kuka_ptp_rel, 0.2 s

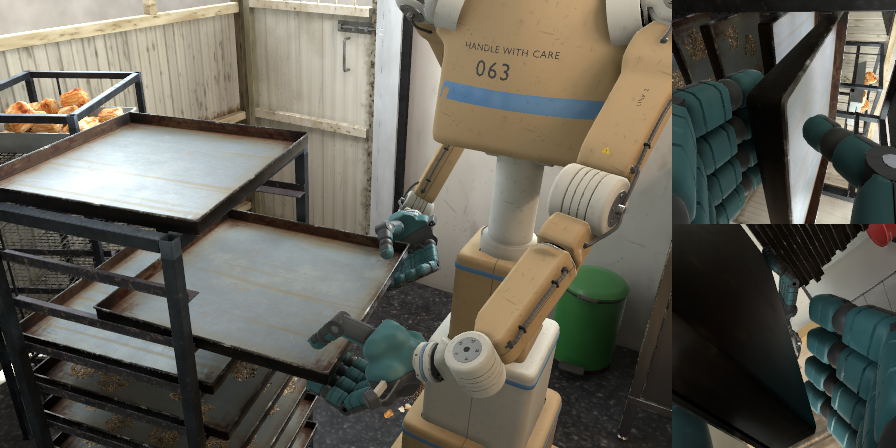R joints -52 -2 87 -39 58 -116, 181 -187 931, 96 29 -6, -22 56 -80, 44, tips 0 -39 180, 43 31 183, 14 31 183, -14 31 183, -43 31 183. L joints 38 -6 27 77 -68 68, 536 -142 937, 2 -94 -34, 1 -34 94, 30, tips 0 30 180, 43 -26 183, 14 -26 183, -14 -26 183, -43 -26 183. Torso joints 724. Camera 1223 301 1594, -76 -47 -44, -53 85 0

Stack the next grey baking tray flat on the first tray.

R: GRIP(47.9)
R: SET_thumb({thumb_x 0.0, thumb_y 2.4, thumb_z 0.1})
R: SET_middle({middle_x 0.0, middle_y -4.7, middle_z 0.7})
L: PTP_REL {A1 0.02, A2 -0.05, A3 -0.31, A4 0.10, A5 0.10, A6 -0.29}
L: GRIP(26.7)
L: SET_thumb({thumb_x 0.0, thumb_y -2.0, thumb_z 0.0})
L: SET_index({index_x 0.0, index_y 1.3, index_z 0.0})
